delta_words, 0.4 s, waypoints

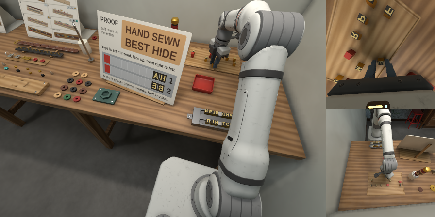R 281 514 651, 0 100 1, 32 0 -95, 26. Base. Camera 541, 0 83 56, 100 0 0

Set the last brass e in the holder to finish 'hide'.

R down 1 near 1 close 16 B500500500
